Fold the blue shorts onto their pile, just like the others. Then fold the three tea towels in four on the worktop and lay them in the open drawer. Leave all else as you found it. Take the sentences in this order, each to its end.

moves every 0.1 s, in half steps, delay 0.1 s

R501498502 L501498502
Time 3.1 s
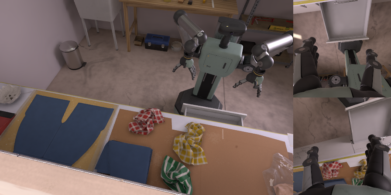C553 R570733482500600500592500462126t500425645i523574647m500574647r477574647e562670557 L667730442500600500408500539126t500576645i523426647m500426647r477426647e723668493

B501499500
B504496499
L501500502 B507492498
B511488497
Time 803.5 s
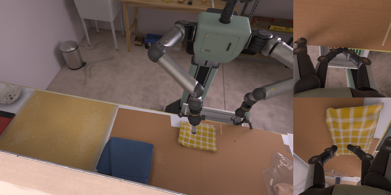C553 R576752379515597483521514597025t500478645i523603629m500521647r477600632e515654441 L659779405496598480402500518000t500510644i523409638m500495646r477405635e726670418

L496498478t500482491i500502501m500527483r500501500
L497498474t500478488i500505503m500532478r500503502
L495498470i500507504m500532478r500503502
L496498464494498500500t500478488i500507504r500501501
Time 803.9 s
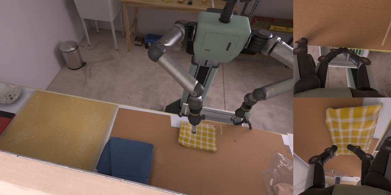C553 R576751380515597483521514597025t500478645i523603629m500521647r477600632e516654441 L659779405496598482402500519000t500508643i523412640m500497645r477410639e726670417

L496498459i500507504r500501500
L497498453i500506503
L496498449m500532478
L496498445
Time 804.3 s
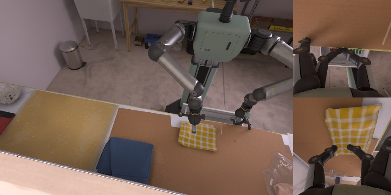C553 R576751380516597482521514597025t500478645i523603629m500521647r477600632e516654440 L659779405497599484402500521000t500508643i523417643m500497645r477415642e725670417

L495498441i500505502
L495498439
L500504494500500500500t500477488
hold
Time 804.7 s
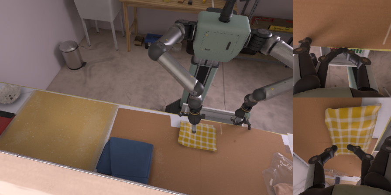C553 R576751381516597482521514597025t500478645i523603629m500521647r477600632e516654440 L659779405497599484402500521000t500509644i523418643m500498645r477416643e725670417

hold
hold
hold
hold
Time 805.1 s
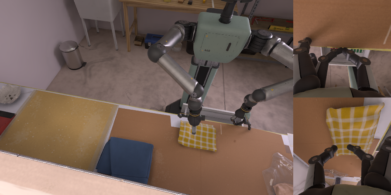C553 R576752379515597483521514597025t500478645i523603629m500521647r477600632e516654440 L659779405497599485402501522000t500508643i523418643m500497646r477416643e724670416

R500500500 L500500492t500479488
L499500496m500531478
Lt500480488m500530478
L500498500t500481488
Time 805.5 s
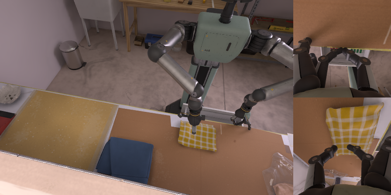C553 R576752379515597483521514597025t500478645i523603629m500521647r477600632e516654440 L659779405497599485402501522000t500508643i523418643m500497646r477416643e725670417

Lm500529479
L501498502i500504502m500530478
L499496502500498500500t500480488
L499494504499498498500
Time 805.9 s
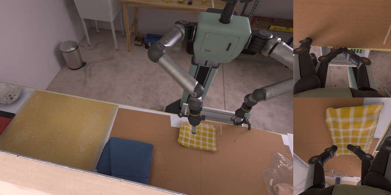C553 R576752379515597483521514597025t500478645i523603629m500521647r477600632e515654441 L659779405497599484402501521000t500508643i523419643m500497645r477416643e725670417

L498492507498496494500m500531479r500495497
L498490507500494492500t500479489m500531478
L498488507497496490500
L499488504497498490500
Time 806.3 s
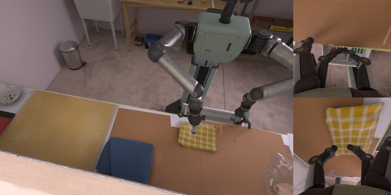C553 R576752379515597483521514597025t500478645i523603629m500521647r477600632e515654441 L659778405502599484402505518000t500508643i523422645m500497645r477413641e722669415

L499490502497500490500m500532478
L498490499497500490500t500481490i500503502m500528481r500501501
L498492499497500488500t500488494i500507503m500520489r500504503
L498492499497500488500t500494497i500507503m500510494r500506503
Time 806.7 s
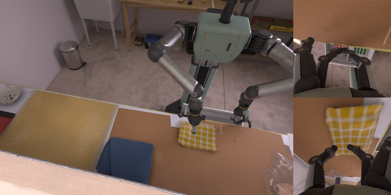C553 R576752379515597483521514597025t500478645i523603629m500521647r477600632e515654441 L659776405509598482402513518000t500508643i523423646m500497646r477412641e716668411

L498494499497500490500t500501500m500501500r500503502
L498496499497500490500i500495498m500501499r500495497
L498504499i500488495r500489493
L499508496t500500499i500486493r500490493
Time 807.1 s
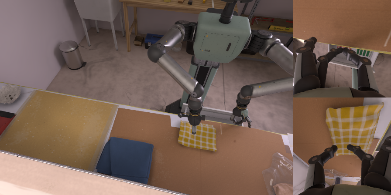C553 R576752379515597483521514597025t500478645i523603629m500521647r477600632e515654441 L658775405516596479404520517000t500510644i523426647m500495646r477415643e708667407

L499506498i500489494r500492495
Lt500499499i500492495
Li500495497r500495496
Li500496498
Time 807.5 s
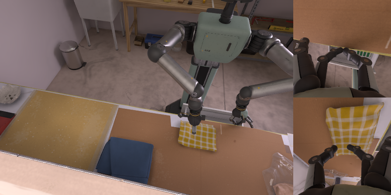C553 R576752379515597483521514597025t500478645i523603629m500521647r477600632e515654441 L658776404517596480404520517000t500511643i523413640m500495646r477407637e707668407

Lt500504501i500485490m500497501r500491492
Lt500502501
L501498502m500498501
L503498503m500500501
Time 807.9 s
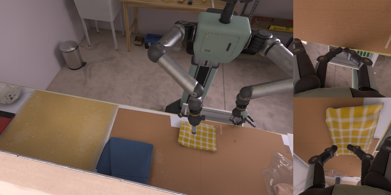C553 R576752379515597483521514597025t500478645i523603629m500521647r477600632e515654441 L658776404517596480404520517002t500513644i523399631m500493646r477399630e707668407

Lt500499500
Lt500498501m500501500
Lt500498499i500499499m500507497r500500501
Lt500489495i500501501m500520489r500502502
L499500502t500481489i500505504m500531479r500506505
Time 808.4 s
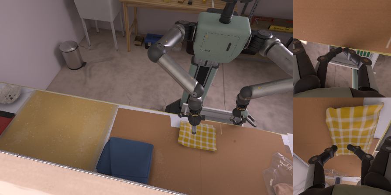C553 R576752379515597483521514597025t500478645i523603629m500521647r477600632e515654441 L659776404517596480404520517000t500511644i523399631m500496646r477397629e707668407

L499502502t500482490i500509507m500528481r500506505
L499502502t500489494m500518489r500506505
L499502502t500496498i500507505m500509495r500506505
L501502502t500503500i500507504m500499500r500507505
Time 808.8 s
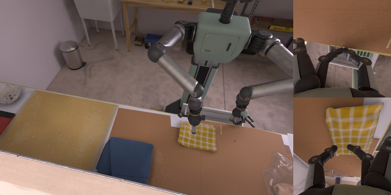C553 R576752379515597483521514597025t500478645i523603629m500521647r477600632e515654441 L659777404517596480404520517000t500510643i523406637m500498645r477403634e707668407

Li500506504r500507504
Li500503501r500505503
Lt500494497m500513493r500503502
Lt500486493m500524484r500502502
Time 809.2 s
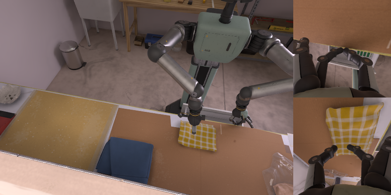C553 R576752379515597483521514597025t500478645i523603629m500521647r477600632e515654441 L659777404517596479404520517000t500511643i523413641m500496645r477411639e707669407

Lt500482490i500503502m500528480r500505503
Lt500489494i500507504m500519488r500507504
L499502504t500496498m500510495r500507504
Lt500502501i500507503m500501500r500507504
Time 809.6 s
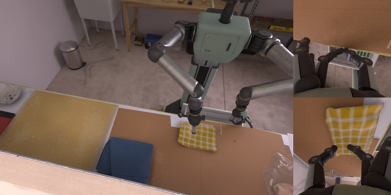C553 R576752379515597483521514597025t500478645i523603629m500521647r477600632e515654441 L659777404517596480404520517000t500510642i523416642m500499644r477416642e707669407

L499504502t500505501i500505502m500497501r500503501
Li500498499r500497498
L501504502t500497498i500492496m500510494r500493496
Lt500489494m500523485
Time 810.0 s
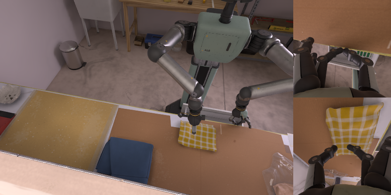C553 R576752379515597483521514597025t500478645i523603629m500521647r477600632e515654441 L659777404516596479404520517000t500511641i523422645m500495645r477421645e707669407

Lt500485492i500498499m500527481r500499499
Lt500488494i500506503m500522485r500505502
Lt500495497m500513492r500507504
Lt500502501i500507503m500504498r500507503
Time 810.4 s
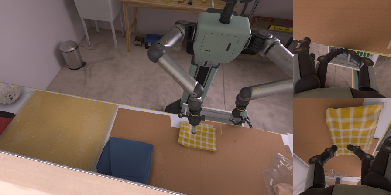C553 R576752379515597483521514597025t500478645i523603629m500521647r477600632e515654441 L659778404516596479404520517000t500509640i523419643m500498643r477418643e707669407

Lt500508503i500507503m500495503r500507503
Li500499500r500500499
Lt500503501i500492496m500503498r500492496
Lt500492497i500490495m500518489r500490495
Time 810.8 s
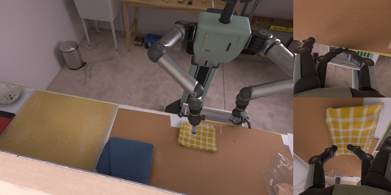C553 R576752379515597483521514597025t500478645i523603629m500521647r477600632e515654441 L659778404517596479404520517000t500511640i523424646m500495645r477425646e707669407

Lt500484492i500495497m500529479r500495498
Lt500485493i500501501m500525482r500501501
Lt500492497i500507503m500516490r500507503
Lt500499500i500507503m500507496r500507503
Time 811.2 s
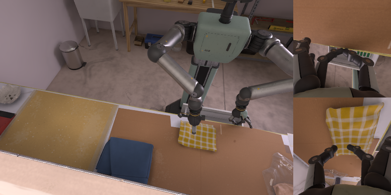C553 R576752379515597483521514597025t500478645i523603629m500521647r477600632e515654441 L659778404516596479404520517000t500510639i523417642m500499643r477417642e707669407

Lt500505503i500507503m500498502r500507503
Lt500507503i500503502m500495503r500503501
Lt500505502i500495498m500499501r500494498
Lt500496498i500490495m500513492r500490495
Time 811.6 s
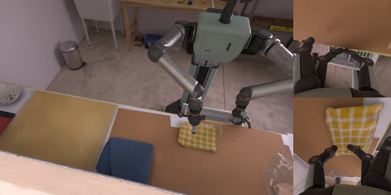C553 R576752379515597483521514597025t500478645i523603629m500521647r477600632e515654441 L659778404517596479404520517000t500511640i523424646m500495645r477424646e707669407

Lt500487494i500493496m500526482r500493497
Lt500485492i500499499m500526481r500499500
Lt500491496i500507503m500517489r500507503
Lt500498499m500508496
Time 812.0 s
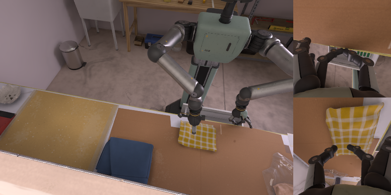C553 R576752379515597483521514597025t500478645i523603629m500521647r477600632e515654441 L659778404517596480404520517000t500510639i523417642m500499643r477416642e707669407

Lt500505502i500507503m500499501r500507503
Lt500508503m500494503
Li500496498r500496498
Lt500500501i500489495m500502500r500490495
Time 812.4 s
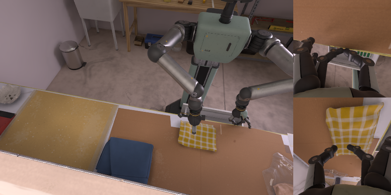C553 R576752379515597483521514597025t500478645i523603629m500521647r477600632e515654441 L659778404517596480404520517000t500513641i523425646m500496644r477424646e707669407

Lt500490497i500489495m500518491r500489494
Lt500481492i500495498m500530480r500495497
Lt500482491i500502501r500501501
Lt500488495i500507504m500518488r500507503
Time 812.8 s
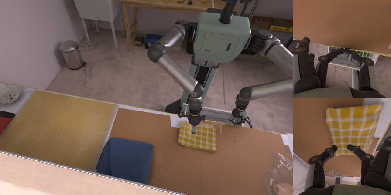C553 R576752379515597483521514597025t500478645i523603629m500521647r477600632e515654441 L659778404517596480404520517000t500511641i523414641m500500643r477415641e707669407

Lt500495498i500507504m500510495r500507503
Lt500501501i500507503m500501500r500507503
Lt500505502i500505502m500495503
Li500498499m500496502r500497499
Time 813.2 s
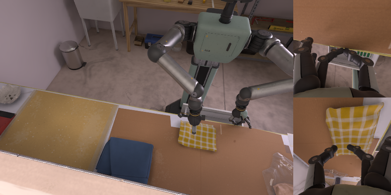C553 R576752379515597483521514597025t500478645i523603629m500521647r477600632e515654441 L659778404517596480404520517000t500511641i523422645m500498644r477422644e707669407

Lt500502500i500491496m500501499r500491496
Lt500491496i500490495m500516490r500490495
Lt500483491i500495497m500528480r500496498
Lt500484492i500503501m500524483r500504502
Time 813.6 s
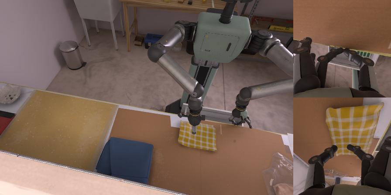C553 R576752379515597483521514597025t500478645i523603629m500521647r477600632e515654441 L659778404517596480404520517000t500511641i523416642m500499643r477415641e707669407

Lt500491496i500507504m500515491r500507504
Lt500498500i500507503m500505498r500507503
Lt500505502i500507503m500496502r500507503
Lt500505502i500501501m500496502r500502501
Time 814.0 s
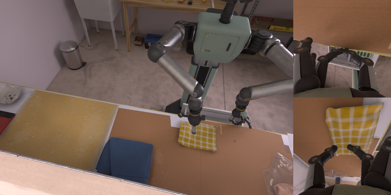C553 R576752379515597483521514597025t500478645i523603629m500521647r477600632e515654441 L659778404517596480404520517000t500511641i523422645m500498644r477422645e707669407

Li500494497r500494498
Lt500496499i500490495m500510495r500489495
Lt500486494m500523486r500492496
Lt500482491i500498499m500528480r500499499
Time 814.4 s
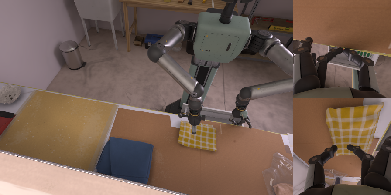C553 R576752379515597483521514597025t500478645i523603629m500521647r477600632e515654441 L659778404517596479404520517000t500512641i523418643m500497644r477418643e707669407

Lt500487494i500507504m500519488r500506503
Lt500495497i500507504m500510494r500507504
L499498498t500501501i500507503m500501500r500507503
L499498496t500505502i500504502m500496502r500505502
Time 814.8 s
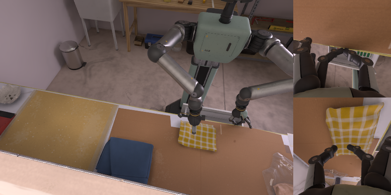C553 R576752379515597483521514597025t500478645i523603629m500521647r477600632e515654441 L659778404517596480404520517000t500511641i523421645m500498643r477420644e707669407

L498496494i500498499r500498499
L498498494i500492496r500492496
L498498494t500494497i500490495m500513493r500489495
L496498495t500485493i500494497m500526484r500494497
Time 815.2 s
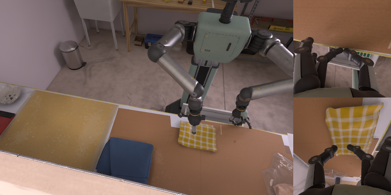C553 R576752379515597483521514597025t500478645i523603629m500521647r477600632e515654441 L659778403517597480404520518000t500512642i523420644m500495645r477420644e707669407

Lt500482491i500501500m500528481r500501500
Lt500486493i500505503m500521486r500504502
L501498502t500493497i500507504m500513493r500507504
Lt500499499i500507503m500504498r500507503
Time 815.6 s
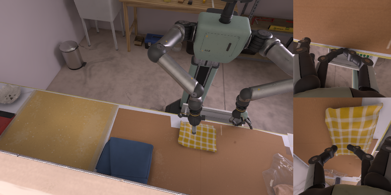C553 R576752379515597483521514597025t500478645i523603629m500521647r477600632e515654441 L658778402517596480404520517000t500510641i523417643m500499643r477417643e707669407

Lt500505502i500506503m500496502r500507503
Li500499499m500496502r500501500
Li500493496r500493497
L499500502t500501501i500490494m500502499r500490495
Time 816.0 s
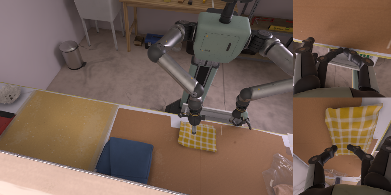C553 R576752379515597483521514597025t500478645i523603629m500521647r477600632e515654441 L659778402517596479404520517000t500512642i523422645m500495645r477423645e707669407

Lt500491497i500491495m500517491r500491495
Lt500483492i500497498m500528481r500497498
Lt500483492i500504503m500526482r500504502
Lt500490495i500507504m500517489r500507504
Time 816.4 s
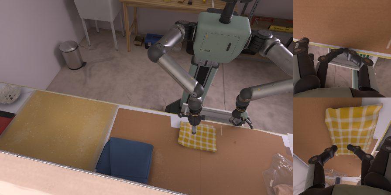C553 R576752379515597483521514597025t500478645i523603629m500521647r477600632e515654441 L658778402517596480404520517000t500510641i523414641m500499644r477414641e707669407

Lt500497499i500507504m500508496r500507504
Lt500504501i500507503m500498501r500507503
Lt500505501i500503501m500497501r500503501
Li500496498r500496498
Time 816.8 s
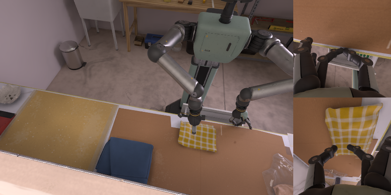C553 R576752379515597483521514597025t500478645i523603629m500521647r477600632e515654441 L658778402517596480404520517000t500511641i523421645m500497644r477421645e707669407

Lt500501500i500491495m500504498r500490495
Lt500490496i500491495m500518490r500491495
Lt500482491i500497498m500529480r500497498
Lt500484492i500505503m500524483r500505503
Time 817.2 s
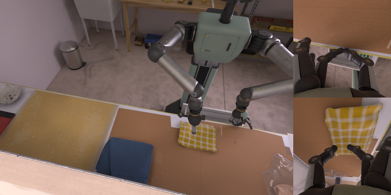C553 R576752379515597483521514597025t500478645i523603629m500521647r477600632e515654441 L658778402517596480404520517000t500512641i523415641m500498644r477415642e707669407

Lt500491496i500507504m500515491r500507504
Lt500498499i500507503m500506497r500507503
Lt500504502i500507503m500496502r500507503
Lt500505502i500502501r500502501
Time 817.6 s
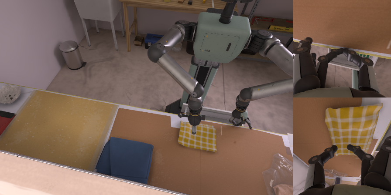C553 R576752379515597483521514597025t500478645i523603629m500521647r477600632e515654441 L658778402517596480404520517000t500511641i523420644m500498644r477421644e707669407

Li500494498r500494497
Lt500498499i500490495m500508496r500490495
Lt500488494m500522486
Lt500482491i500499499m500528480r500498499
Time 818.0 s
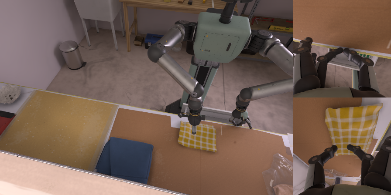C553 R576752379515597483521514597025t500478645i523603629m500521647r477600632e515654441 L658778402517596480404520517000t500512642i523418643m500496645r477418643e707669407

Lt500487494i500507504m500520487r500507504
Lt500494497i500507504m500511494r500507504
Lt500501500i500507503m500501499r500507503
Lt500506502i500505502m500495503r500505502
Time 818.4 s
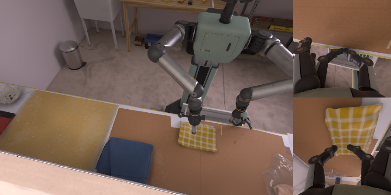C553 R576752379515597483521514597025t500478645i523603629m500521647r477600632e515654441 L658778402517596480404520517000t500511641i523421645m500498643r477421645e707669407

Li500498499m500496502r500498499
Lt500503501i500491496m500500501r500492496
Lt500492497i500490495m500515491r500490495
Lt500483492i500495497m500528481r500494497
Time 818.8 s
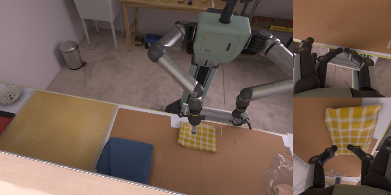C553 R576752379515597483521514597025t500478645i523603629m500521647r477600632e515654441 L659778402517596480404520517000t500513641i523420644m500495645r477420644e707669407

Lt500483492i500503501r500502501
Lt500491496i500507504m500516491r500507504
Lt500498499i500507503m500507497
Lt500504502i500507503m500497502r500507503
